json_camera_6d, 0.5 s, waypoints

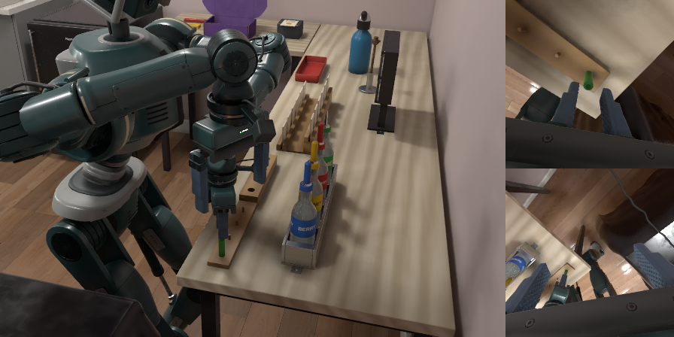R -32 31 814, -2 87 49, -71 34 -62, 110. L -67 130 1157, -1 87 49, 16 49 -86, 29. Base. Camera 773, 2 -87 -49
{"right": {"position": [-0.032, 0.031, 0.814], "rotation": [0.706, 0.358, -0.612, -0.708, 0.336, -0.621], "gripper": 0.110}, "left": {"position": [-0.067, 0.130, 1.157], "rotation": [0.987, -0.068, 0.147, 0.162, 0.490, -0.857], "gripper": 0.029}, "base": [0.000, 0.000, 0.000]}

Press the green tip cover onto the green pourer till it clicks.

{"right": {"position": [-0.032, 0.031, 0.814], "rotation": [0.706, 0.358, -0.612, -0.708, 0.336, -0.621], "gripper": 0.110}, "left": {"position": [-0.069, 0.144, 1.166], "rotation": [0.987, -0.067, 0.147, 0.161, 0.489, -0.857], "gripper": 0.029}, "base": [0.000, 0.000, 0.000]}
